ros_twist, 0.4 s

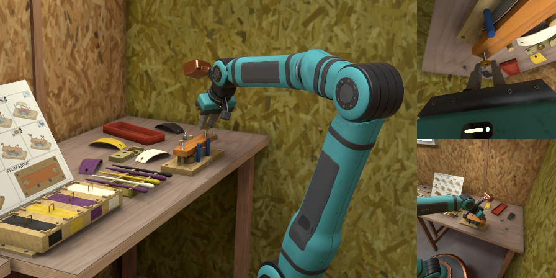R 346 -363 103, 35 -46 -82, 79 62 -1, 22. Camera 78 1524 590, 13 -95 -27, -99 -14 3

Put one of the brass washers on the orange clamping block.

twist: {linear: {x: 0.000, y: -0.001, z: -0.035}, angular: {x: 0.00, y: 0.00, z: 0.00}}
gripper: {position: 0.017}
